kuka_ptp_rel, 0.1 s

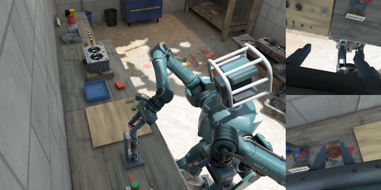R joints 136 25 -106 111 -94 74 85, 485 -52 1054, 70 2 -71, 4 -100 0, 34. L joints 170 52 -132 93 134 -115 33, 329 332 1155, 0 0 -100, 0 -100 0, 110. Torso joints 252. Base. Camera 642 637 1844, -22 -73 -65, -96 29 0

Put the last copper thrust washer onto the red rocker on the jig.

R: PTP_REL {A1 -0.47, A2 -0.01, A3 -0.35, A4 0.55, A5 -0.78, A6 -0.29, A7 0.74}
R: GRIP(23.0)
